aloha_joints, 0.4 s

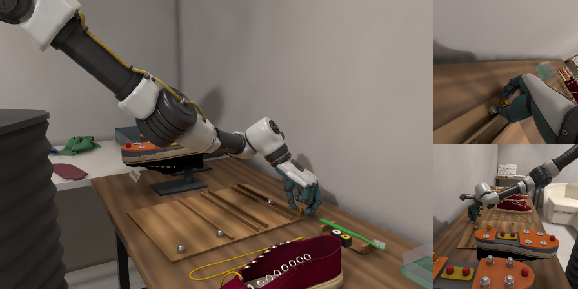R joints 15 42 46 4 -69 92, 309 -709 25, 0 1 -100, -30 -95 -1, 21, tips 18 29 124, 23 65 125, 6 66 125, -10 40 66, -21 39 59. Torso joints 419. Base. Camera -602 -578 418, 97 10 -24, 10 -99 -1
[0.265, 0.731, 0.806, 0.070, -1.197, 1.603, 0.22, 0.018, 0.029, 0.124, 0.023, 0.065, 0.125, 0.006, 0.066, 0.125, -0.010, 0.040, 0.066, -0.021, 0.039, 0.059, 0.419, 0.000, 0.000, 0.000]

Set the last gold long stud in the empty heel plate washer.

[0.254, 0.724, 0.817, 0.054, -1.198, 1.622, 0.17, 0.016, 0.034, 0.124, 0.023, 0.062, 0.125, 0.006, 0.061, 0.125, -0.010, 0.040, 0.065, -0.022, 0.039, 0.059, 0.419, 0.000, 0.000, 0.000]
